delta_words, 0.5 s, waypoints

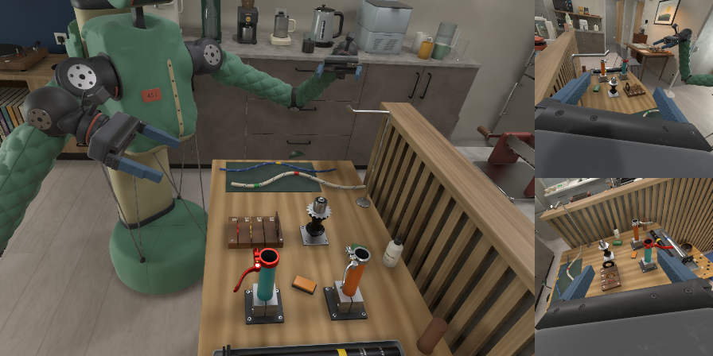R -173 366 546, 92 38 -5, -5 -1 -100, 110. L 248 352 1054, -29 7 -95, -95 12 30, 110. Camera 1468, 4 59 81, 100 -7 0

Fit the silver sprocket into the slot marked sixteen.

R right 163 down 57 away 81 tipaway 1 cw 2 tipleft 12 L right 1 away 1 tipaway 0
